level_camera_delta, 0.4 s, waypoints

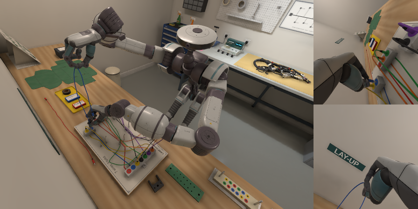R -303 319 538, -30 90 -31, -62 -43 -66, 0, tips 24 50 134, 28 65 135, 9 56 78. L -319 683 542, -53 78 -33, 72 21 -66, 0, tips 20 -48 153, 25 -68 156, 9 -55 79. Base. Camera 777, 7 67 74, 99 -11 0

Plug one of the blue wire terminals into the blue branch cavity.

R500500500500500499500t504522485i504481486m500500500 L502504499500500500500t503484495i502517494m500500500 B499500500
